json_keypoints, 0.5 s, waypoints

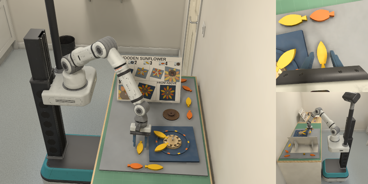R 508 -430 44, -2 -26 -97, -100 6 0, 50. Base. Camera 549 -1638 1339, -4 79 -61, 100 6 1
{"arm": {"points": [509.7, -399.4, 159.8, 542.5, -432.2, 43.8, 473.0, -428.0, 43.8]}, "base": [0.0, 0.0, 0.000]}

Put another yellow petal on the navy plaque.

{"arm": {"points": [509.6, -398.5, 139.4, 542.7, -431.7, 23.6, 473.2, -427.5, 23.4]}}
